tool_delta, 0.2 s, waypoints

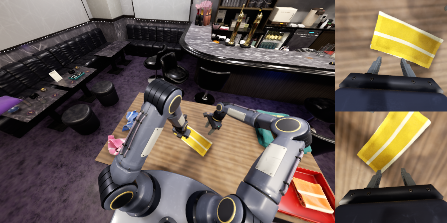R 299 719 431, -19 98 -11, -9 9 99, 56. L 106 732 390, 17 97 19, 88 -7 -47, 55. Base. Camera 823, 0 76 65, 100 0 0

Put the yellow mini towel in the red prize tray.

R511508510502500481500 L501511507500500506503
